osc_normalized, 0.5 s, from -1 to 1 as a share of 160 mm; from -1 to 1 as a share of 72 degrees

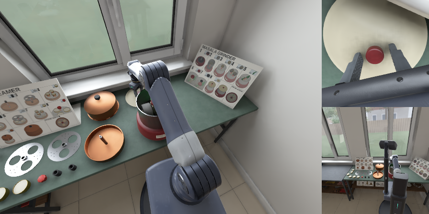R 679 135 41, 0 1 -100, 71 -70 -1, 52. Base. Camera 14 136 719, 59 -15 -80, -24 -97 0

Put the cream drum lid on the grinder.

[0.002, 0.003, 0.000, 0.000, 0.000, 0.000, 0.68, 0.000, 0.000, 0.000]
